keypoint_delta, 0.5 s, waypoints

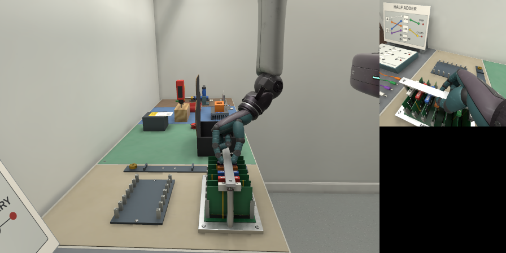R 86 268 637, -7 85 -52, -100 -3 8, 7, tips 15 32 124, 15 61 125, 7 45 63, -10 43 56, -22 41 51. Base. Camera 385, -1 27 96, 100 3 0

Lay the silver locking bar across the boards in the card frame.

R500504500494500501507501500t500514496i502487496m500500500r500500499l501499500 B500500500
